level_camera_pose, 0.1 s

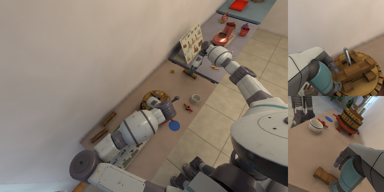R 435 1025 921, -6 100 5, -73 -1 -68, 48, tips 22 24 154, 29 92 154, 6 92 155. L 31 837 426, 13 98 15, 76 0 -65, 24, tips 21 -36 153, 29 -80 154, 5 -80 154. Base. Camera 1104, -5 85 53, 100 6 0
R609756480494600505427499432048t500500500i500500500m500500500 L508709357513598515576500435024t500500500i500500500m500500500 B500500500

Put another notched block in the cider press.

R609757480494600506427500432048 L508709357513598515576500435009t502469489i500520493m501511496
